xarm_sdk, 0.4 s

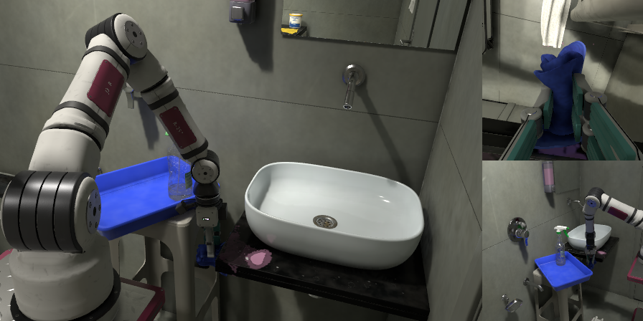R 749 -93 676, 1 -8 -100, 98 20 0, 18. Camera -118 -404 1382, 87 24 -43, 29 -96 5
arm.set_servo_cartesian([749.4, -93.5, 675.9, -179.8, 4.8, 101.4])
arm.set_gripper_position(125)

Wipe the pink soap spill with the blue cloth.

arm.set_servo_cartesian([749.4, -93.7, 676.2, -179.7, 4.9, 101.1])
arm.set_gripper_position(73)
